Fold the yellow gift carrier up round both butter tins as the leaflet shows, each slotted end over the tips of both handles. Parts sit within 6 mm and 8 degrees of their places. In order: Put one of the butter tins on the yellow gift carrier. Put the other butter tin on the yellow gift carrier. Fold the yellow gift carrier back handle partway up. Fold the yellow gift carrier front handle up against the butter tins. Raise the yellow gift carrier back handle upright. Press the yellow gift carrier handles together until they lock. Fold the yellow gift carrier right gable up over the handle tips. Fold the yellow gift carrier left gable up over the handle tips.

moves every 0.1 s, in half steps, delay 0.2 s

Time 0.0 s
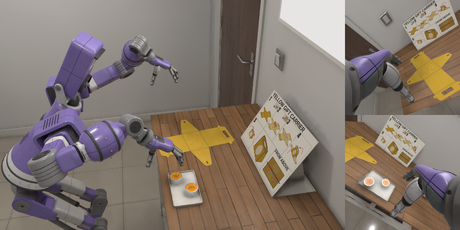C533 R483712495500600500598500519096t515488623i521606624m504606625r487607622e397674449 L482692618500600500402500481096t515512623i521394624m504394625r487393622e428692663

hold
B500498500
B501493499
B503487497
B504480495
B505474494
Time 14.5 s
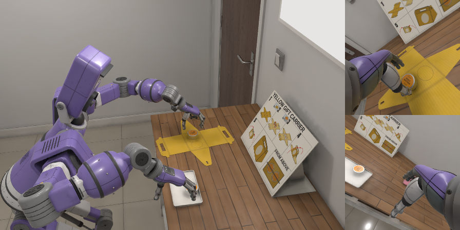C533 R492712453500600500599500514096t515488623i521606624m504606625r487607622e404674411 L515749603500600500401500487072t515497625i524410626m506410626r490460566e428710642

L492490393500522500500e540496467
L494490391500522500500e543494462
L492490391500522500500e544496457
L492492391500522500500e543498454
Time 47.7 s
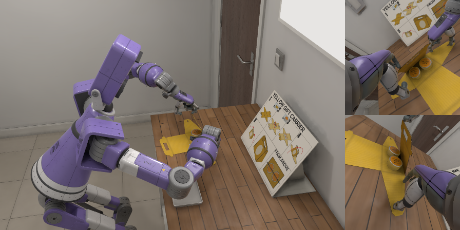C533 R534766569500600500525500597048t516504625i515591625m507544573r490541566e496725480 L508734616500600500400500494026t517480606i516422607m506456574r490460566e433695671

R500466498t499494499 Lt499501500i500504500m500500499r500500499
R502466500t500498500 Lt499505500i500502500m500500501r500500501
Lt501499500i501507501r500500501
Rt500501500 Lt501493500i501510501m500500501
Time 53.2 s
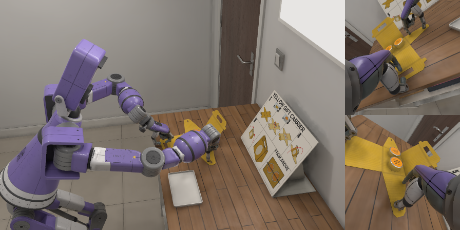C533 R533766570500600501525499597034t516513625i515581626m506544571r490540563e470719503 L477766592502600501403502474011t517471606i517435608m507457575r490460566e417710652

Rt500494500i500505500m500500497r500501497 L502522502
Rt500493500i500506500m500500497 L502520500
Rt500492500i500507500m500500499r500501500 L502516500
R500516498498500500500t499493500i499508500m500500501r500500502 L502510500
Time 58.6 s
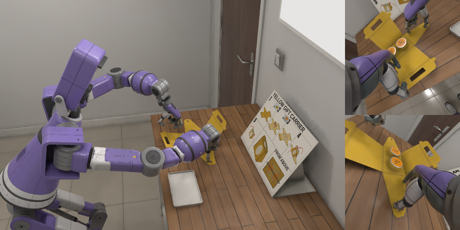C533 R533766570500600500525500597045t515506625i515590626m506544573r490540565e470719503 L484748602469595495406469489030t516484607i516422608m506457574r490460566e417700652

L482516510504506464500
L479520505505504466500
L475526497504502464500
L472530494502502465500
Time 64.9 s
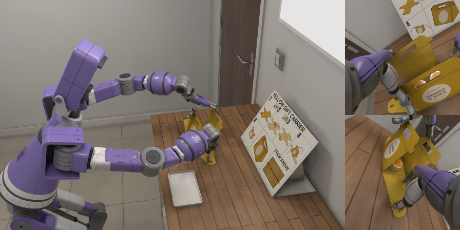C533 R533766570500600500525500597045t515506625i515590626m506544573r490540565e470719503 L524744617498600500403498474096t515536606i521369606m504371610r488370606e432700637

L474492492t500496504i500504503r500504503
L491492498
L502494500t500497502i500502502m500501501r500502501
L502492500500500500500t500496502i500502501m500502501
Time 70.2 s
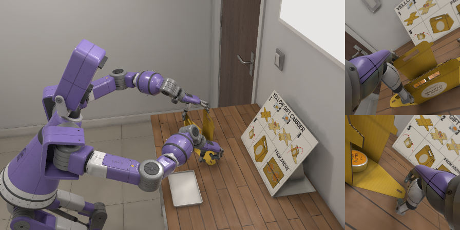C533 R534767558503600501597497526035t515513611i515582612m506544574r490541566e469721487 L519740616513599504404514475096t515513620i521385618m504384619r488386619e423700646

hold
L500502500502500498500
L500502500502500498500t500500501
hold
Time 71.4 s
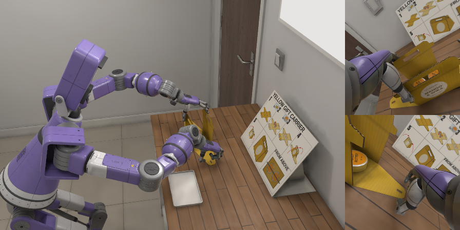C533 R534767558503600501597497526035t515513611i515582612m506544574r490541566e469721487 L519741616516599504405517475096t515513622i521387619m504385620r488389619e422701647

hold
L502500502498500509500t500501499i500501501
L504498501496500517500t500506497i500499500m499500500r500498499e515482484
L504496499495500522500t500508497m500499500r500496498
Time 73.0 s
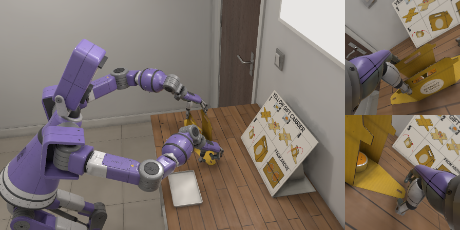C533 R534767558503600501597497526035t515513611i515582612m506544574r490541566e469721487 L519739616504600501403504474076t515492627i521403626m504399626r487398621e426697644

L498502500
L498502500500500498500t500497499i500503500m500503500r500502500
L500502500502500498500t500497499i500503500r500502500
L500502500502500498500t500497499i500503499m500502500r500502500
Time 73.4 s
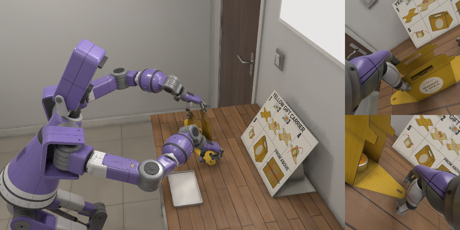C533 R534767558503600501597497526035t515513611i515582612m506544574r490541566e469721487 L519740616506600501404506474063t515486627i521410628m504405625r487404621e425698644

L500502500502500498500t500496499i500504499m500503500r500504500
L500502500500500498500t500495499i500505499m500505500r500505500
L500500500500500498500t500493498i500506499m500507500r500507500
L500500500499500496500t501489497i500510498m500510499r500510500
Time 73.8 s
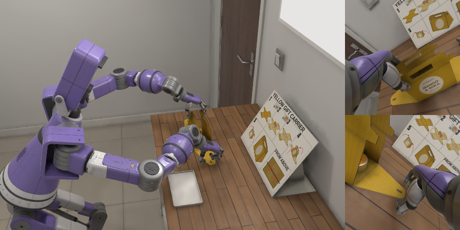C533 R534767558503600501597497526035t515513611i515582612m506544574r490541566e469721487 L519740616507600502404508474055t515482625i521415626m504410625r487409621e425698645

Lt501489497i500511498m500511499r500511500
L500502500502500498500t500490498i500511499m500510499r500511500
L500502498502500498500m500508500r500509500
Lt499498500m500506500r500508500
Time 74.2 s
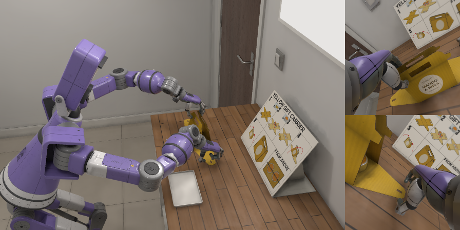C533 R534767558503600501597497526035t515513611i515582612m506544574r490541566e469721487 L519740616509600502404509474034t516472623i521425625m504421625r487421621e424699645

L500502500502500498500i500503500m500504500r500507500
Lt500501501m500503500r500505500
L500502500500500498500t500499500i500503500m500503500r500504500
L498502500500500498500t501494499i500505499m500503500
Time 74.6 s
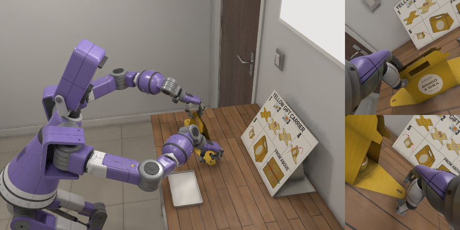C533 R534767558503600501597497526035t515513611i515582612m506544574r490541566e469721487 L519740616511599503404511474027t515470623i521430625m504427624r487430621e424699646

L498502500502500498500t501492498i500505499m500503500
L500502500502500498500t501491498i500505499
hold
L500500500500500498500t500492498i500507499m500505499r500503500
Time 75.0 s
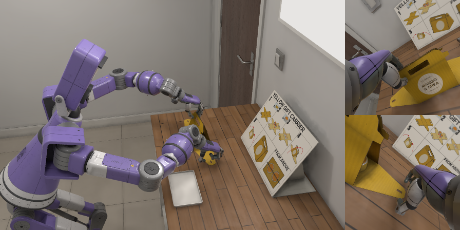C533 R534767558503600501597497526035t515513611i515582612m506544574r490541566e469721487 L519741616512599504404513474019t516465622i521433624m504431625r487432621e424699646

L500500500501500496500i500508498r500504500
Lt501492497r500504500
L500502500t501491497i500507498m500503499r500503500
L500502500500500498500m500502500r500502499
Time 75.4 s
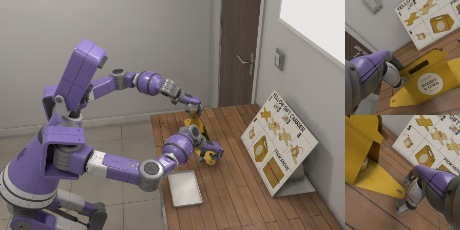C533 R534767558503600501597497526035t515513611i515582612m506544574r490541566e469721487 L519741616514599504404515474013t516463622i521436624m504435624r487435622e423700647

Lr500503499
L498500498502500498500i500506499m500502500
L498502498502500498500r500501500
Lt500491498i500506499
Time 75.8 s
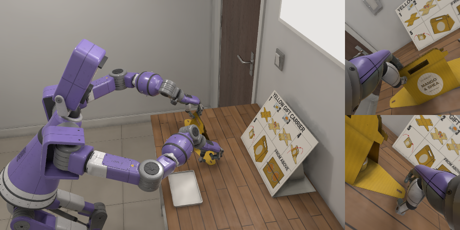C533 R534767558503600501597497526035t515513611i515582612m506544574r490541566e469721487 L519741616516599505405517475011t516463622i521437624m504436624r487437621e423700647

Lm500502500r500501500
Lt500492498
Lt500494498
Lt500497499i500504499
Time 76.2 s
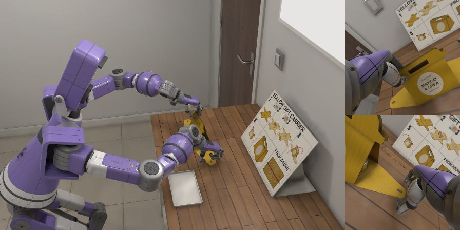C533 R534767558503600501597497526035t515513611i515582612m506544574r490541566e469721487 L519741616516599504405517475010t516462623i521438624m504437624r487437621e423700647

R500504500 Lt500499500i500503500m500501500
R502512502 L500504500
R502520502 L498506500
R502522502 L496510499
R502518500 L496512499t499498500
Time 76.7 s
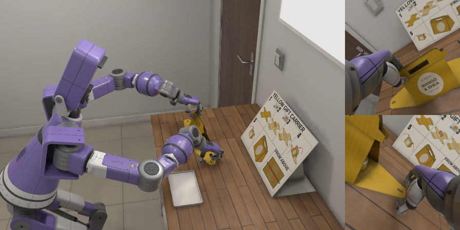C533 R534769559502600501597498526035t515513611i515582612m506544574r490541566e469722487 L519741616517598505405517475011t516463623i521437625m504437625r487437622e422700647

R500512500 Lt499499500
hold
Ri500499499
R502510500t501505497i500495496
hold
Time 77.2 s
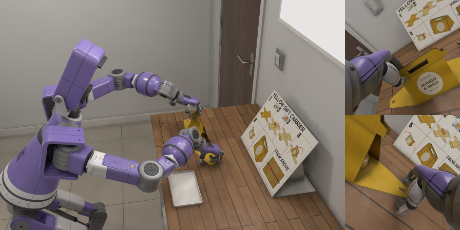C533 R534770559502600501597498526034t515513610i516581611m506544574r490541566e469723488 L518741616517598505405518475011t515463623i521437625m504437625r487437622e422701647

Ri501495497
Rt501504499i501496499
Rt501505500i501495500 Lt500499500
Ri500495500
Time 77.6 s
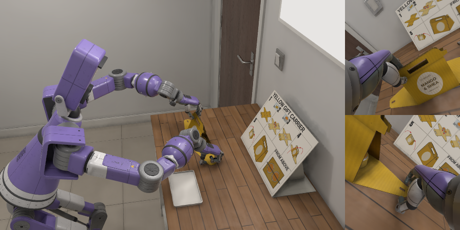C533 R534771559502600501597498526025t516519606i517574607m506544574r490541566e469723488 L518742616517598505405517475012t515463623i521437625m504437625r487437621e422701647

Ri500498500
Rt500499500
Rt500501500i500497499m500500498r500500498
Rm500500497r500500497
Rt500502499i500496499m500500497
Rt500503499m500500497r500500497
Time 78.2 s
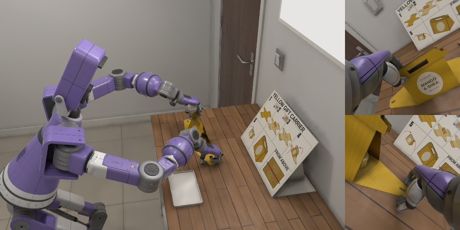C533 R534771559502600501597497526023t516520606i516573608m506544572r490541564e469723488 L518742616517598505405517475012t515464624i521437625m504437625r487437621e422701647

Ri501495499m500500497r500500497
Rm500500497
Rm500500497r500501498
Lt501498499i499503499r501500500
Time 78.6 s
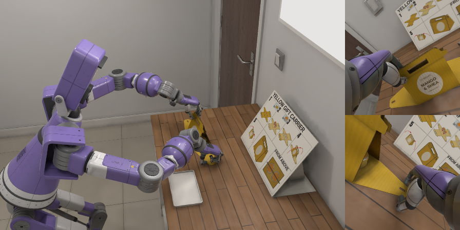C533 R534771559503600501597497526023t516520606i517573608m506544568r490541560e469723488 L518742616517598505405517475012t515464624i521437625m504437625r487437621e422701647

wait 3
L498508500
L498510500
L496512499
L496512499
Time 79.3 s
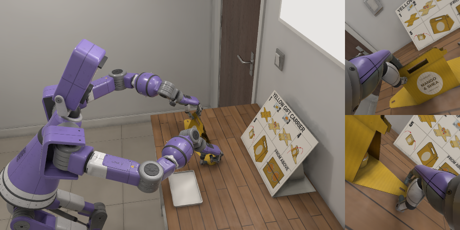C533 R534771559503600501597497526023t516520606i517573608m506544567r490542560e469723488 L518742616517598505405517475012t515464623i520437625m504437625r488436622e422701648

hold
hold
R500494502t500504499 L498512500t501497500i500504499
R499484504t500507498i501491497r500500499 Lt502491498i500507498m500503499
R499472506t501510497i502489496m500501498r500501498 L498514500t502487496i500509497m500504499r500501500
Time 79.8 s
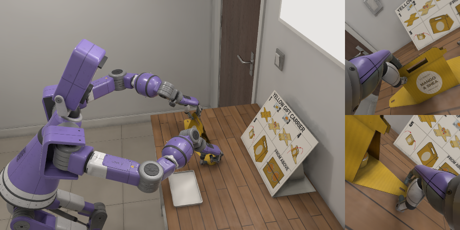C533 R534771559503600501597497526023t516520606i517573608m506544567r490542560e469723488 L518742615517598505405517475012t515463623i520437625m504437625r488436622e422701648

R499464506t501509497i502490496r500501498 Li500509497
R497456513t501510497i502489496m500501497r500501498 L500510500i500509498m500504499r500502499
R496446519 L500508500i500508498m500504499
R494442528502498502500r500500499
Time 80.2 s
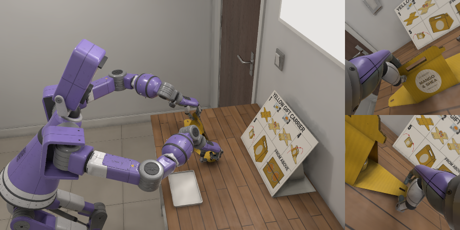C533 R534764560503600501597497526023t516520607i517572608m506545564r490543557e469721488 L518744616516599505405517475002t516457622i521441624m504440624r488438621e422702648

R491440535504498501500
R489444543509500504500 Li499507498
R486450548515500505500 L500504500m500503499
R486460548520500506500
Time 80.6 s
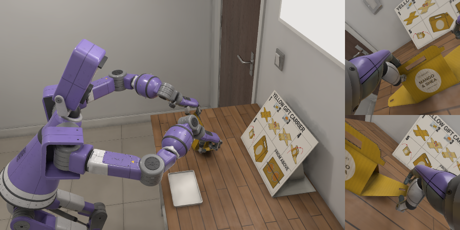C533 R532752566502600504596497526023t516520607i517572608m506545563r490543556e471716493 L517744616517599505405517474000t516456621i521442624m504441624r488439621e422702648

R487470544520500506500
R490480539520500506500e503494512 Lt501493498
R491486535517500504500e499500506
R496492519511500502500e498504502
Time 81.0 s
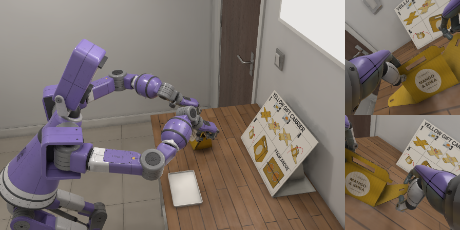C533 R529746576498598518597498526023t516520607i517572608m506545563r490543556e471715496 L518744616517599504405517475000t516457621i520442624m504441624r488439621e422702648

Re500502502
hold
Li500508497m500503499
R500500500
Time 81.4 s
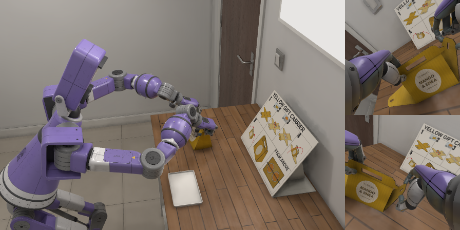C533 R529745579497597522597497526023t516521607i517571608m506545563r490543556e471715497 L518744616517599504405517475000t516457622i520442624m504441624r488439621e422702648

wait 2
L498508500505500485500e488504511
L496508499506500474500
L496508499505500478500
hold
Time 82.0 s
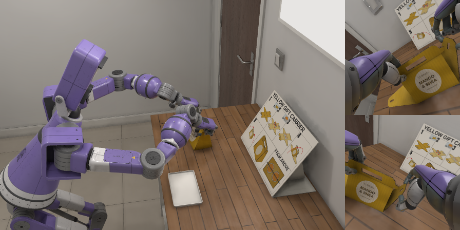C533 R529745579497597522597497526022t516521607i517572608m506545563r490543556e471715497 L518744616523597507406524475000t516457622i520443624m504442624r488439621e420703650

hold
hold
hold
hold
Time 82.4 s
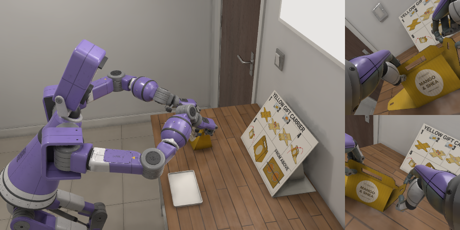C533 R528745579497597522597497526022t516521607i517572608m506545563r490543556e471715497 L518744616529595508408531475000t516457622i520442624m504441624r488439621e419704650

hold
L498508500504500489500
L496508499506500480500
L498508500504500483500
L500508500
hold
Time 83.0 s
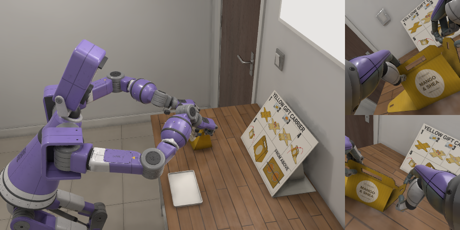C533 R528745579497597522597497526022t516521607i517572608m506545563r490543556e471715497 L517744616538592510411540476000t516456622i520442624m504441624r488438621e417706652

Lt500493497m500504498
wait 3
R498498509504502501500 L500506500500500498500
R493498516507504503500 L500508500502500498500
R492498520509502502500 L500508500502500498500
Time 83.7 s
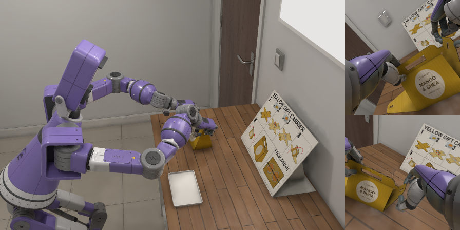C533 R528744580496597524597497525022t516521607i517572608m506545563r490543556e471716497 L517745615540591510412541476000t515456621i520442624m504441624r488438621e417707652

R493498522509500502500 Lt501494498
R494500520507500503500
R496500519507500503500
R498500511
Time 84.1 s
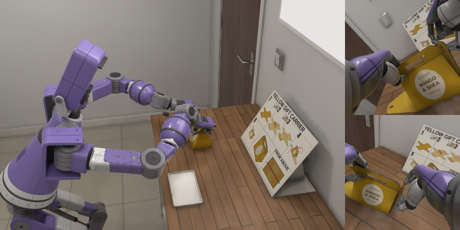C533 R527744584495596529597498525022t516521607i517572608m506545563r490543556e471717499 L517745615541591511413542476000t515457622i520442624m504441624r488438621e417707652

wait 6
Lt500497499i500504499m500502499
Lt499500500i500501500m500501500
Lt500501500i500499500m500499500r500499500
Lt500502500i500498500m500498500r500498500
Lt500503500i500498500m500498500r500497500
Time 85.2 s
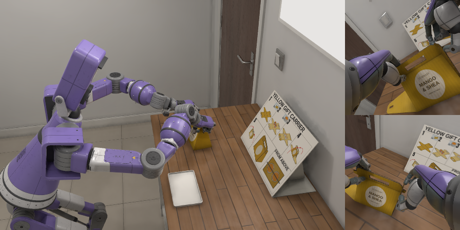C533 R527744585495595530597498524022t516521607i517571608m506545563r490543556e471717499 L517745615541591511412542476002t515457622i520441625m504440624r488438621e417707652

Lt500504501i500497500m500497500r500497500
Lt500513502i500493500m500493500r500493500
Lt501517502r500495501
Lt501513502m500496501r500498501
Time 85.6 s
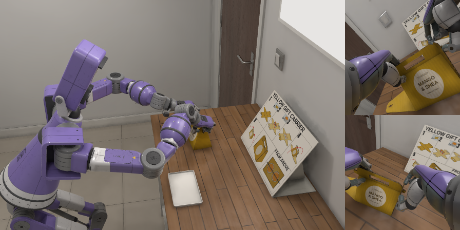C533 R526744585495595530597498525022t516521607i517571608m506545563r490543556e471717499 L517746615541591511412542476016t515466623i520435625m504435624r488432621e417708652

Lt500506501i501498501
L498498511499500504500t500505501i501495501m500495501r499496500
L496498528497500513500t500509500i500490500m500490500r499490500
L494496548494502520500t500510500i500490500m500489500r500490500
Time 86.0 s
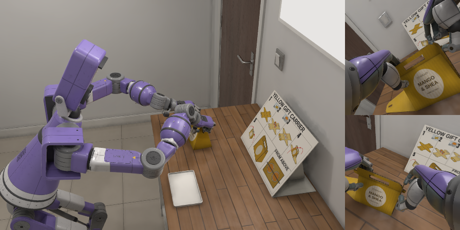C533 R526744585495595530597498525022t516521607i517571608m506545563r490543556e471717499 L517746616540591511412541476030t515476624i521431625m504431625r488431622e417707652

L493496561494502526500i500493500m500493500e486468511
L491496568492500528500t500501500i500499500m500499500r500499500
L489502570492500528500t500505500i500495500m500496500r500495500
Rt502510497i501490497r500501499 L488514574492500526500t500506500i500494500m500495500r500494500
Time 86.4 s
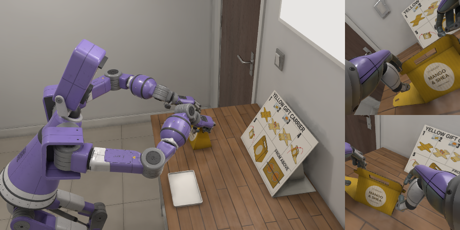C533 R527744585495595530597497525021t516522606i517571608m506545563r490543556e471717499 L515745629521598506406521475048t515484624i521422625m504421625r488421622e414702654

L486526577493502522500m500495500
L485534571496500519500
L487534560497500515500
R500504500 L493524541498500509500
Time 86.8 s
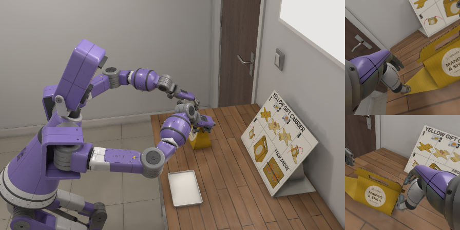C533 R526744585495595530597497525021t516522607i517571608m506545563r490544556e471717499 L512750643506600501403507475059t515490624i521416625m504416625r488415622e412702656

L497512521
hold
hold
L500500500
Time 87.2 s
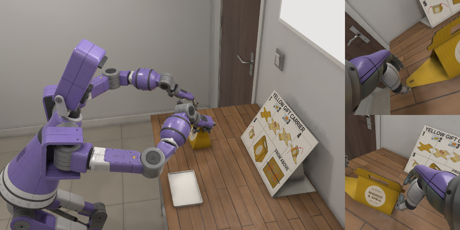C533 R526744585495595531597497525021t516522607i517571608m506545563r490544555e471717499 L510753648503600500403503475060t515491624i521416625m504416625r488415622e412703656

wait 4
L500500500t500501500i500499500
Lt500505501i499493501m500510497r500506499
Lt500513501i496487501m501530481r500527489
Lt500518499i495482498m502537462r502543465
Lt500516498i495487497m502527459r502535451
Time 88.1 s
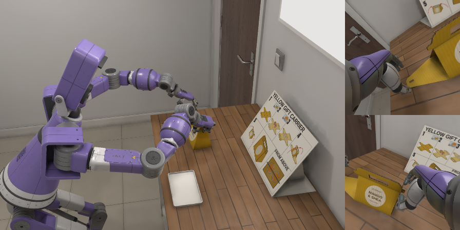C533 R526744585495595531597497525021t516522607i517571608m506545563r490544555e471717499 L510753648503600500403503475064t515500625i519405627m504438614r488434615e411703656

Li498492498r502516459
Li499497499m501503489r501502479
Lm500501494r500500493
Lm500500495
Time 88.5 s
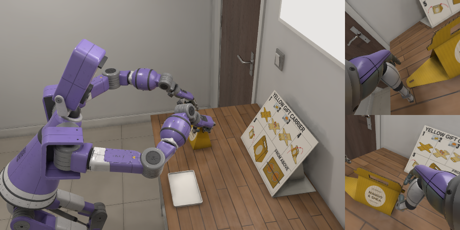C533 R526744585495595531597497525021t516522607i517571608m506545563r490544555e471717499 L510753648503600500403503475071t515512623i515395624m506457579r490460568e411703656

L500504500t500490501i500504501r500500499e502494500
L500508500t500484502i500509501
L500512500t500485499i500511500
L500516502t500489493
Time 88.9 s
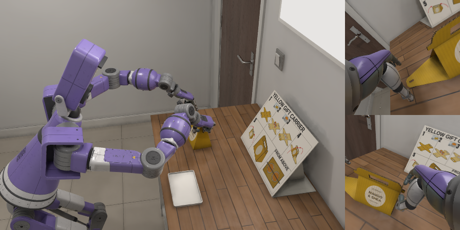C533 R526744585495595530597497525021t516522607i517571608m506545563r490544555e471717499 L510754648503600500403503475058t515503624i515404626m506457574r490460566e411702656

L500518502t500490487i500503498
L500518502t500497494i500505490
L502518502t500497494i500505493
L502522502500502500500t500498496i500503492
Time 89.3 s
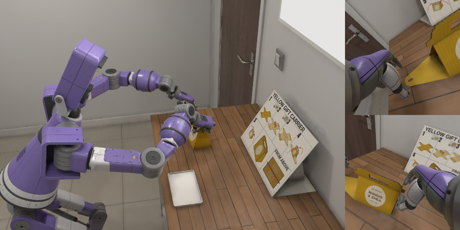C533 R526744585495595530597497525021t516522607i517571608m506545563r490544555e471717499 L510757648503600500403503475039t515490615i515415621m506457574r490460566e411704656

L502524502i500503494
L500524502t500496498i500503500m500500499r500500499
L500522502t500500499i500501497m501500500r500499500
L500522502t500501500i500501497m500500501
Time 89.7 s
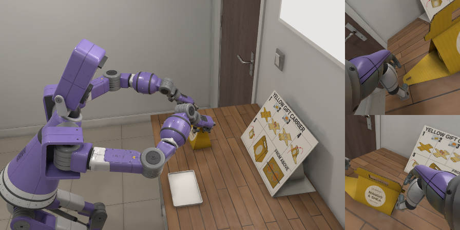C533 R526744585495595530597497525021t516522607i517571608m506545563r490544555e471717499 L511762649503600500403503476034t515487611i515418615m506457574r490460566e412706655

L502518502m500500501r500500501
L502516502
L500514502
L500514502
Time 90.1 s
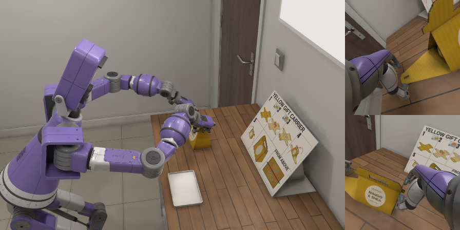C533 R526744585495595530597497525021t516522607i517571608m506545563r490544555e471717499 L511765649503600500403503476035t515487611i515419612m506457575r490460566e412708655

L500516502
L500518500500502500500
L500520500
L500518500
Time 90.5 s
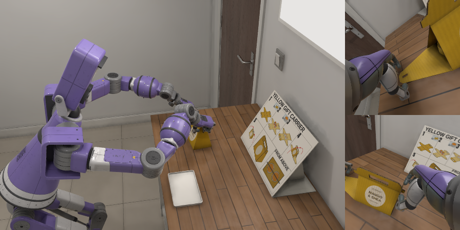C533 R526744585495595531597497525021t516522607i517571608m506545563r490544555e471717499 L511769649503600500403503476035t515487611i515419612m506457575r490460567e412709655

L502514500
hold
Lt501497497i500502496
Lt502495497i501504496
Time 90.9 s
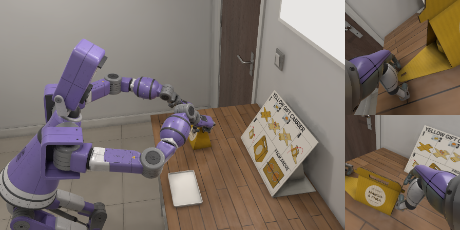C533 R526744585495595531597497525021t517522607i517571608m506545563r490544555e471717499 L511770649503600500403503477035t515487610i515419612m506457575r490460567e413710654

Lt501495497i501504496
Lt501495499i501504499
Lt501495500i501505500
L500502500i500505500
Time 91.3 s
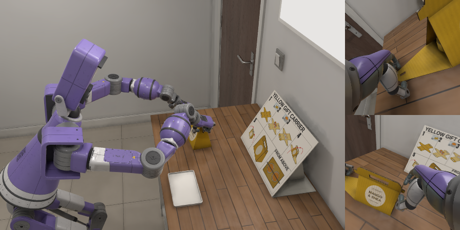C533 R526744585495595530597497525021t517522607i517571608m506545563r490544555e471717499 L511771649502600500403503477026t516481606i516425607m506457575r490460567e413711654

Li500505500
Lt501498500i500499500
Lt500501500i501502499m500500499r500500499
Lt500499499i501504498m500500498r500500498
Lt500497499i501507498m500500497r500500497
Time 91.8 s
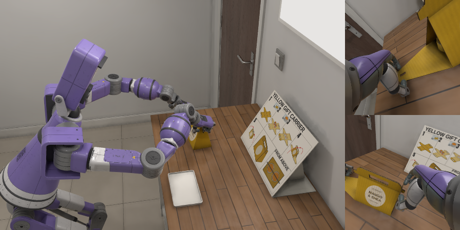C533 R526744585495595530597497525021t517522607i517571608m506545563r490544555e471717499 L511771649503600500403503477023t517479606i517427608m506456574r490460566e413711654

Lt500496499m500500497r500500497
Lt500494499i501508498m500500497r500500497
Lm500500497r500500497
Lm500500497r500500497
Lm500500497r500500497
